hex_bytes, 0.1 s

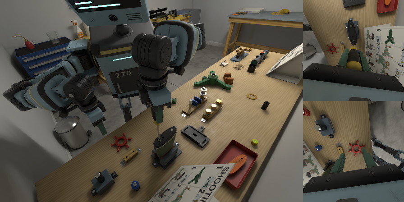R -256 437 365, 0 100 0, -64 0 77, 52. L -12 322 305, -1 100 0, 32 0 -95, 29. Base. Camera 619, -6 65 76, 100 9 0

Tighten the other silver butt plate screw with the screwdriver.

8008008008008008008667F28038027FE7F9AB6FF5800800800
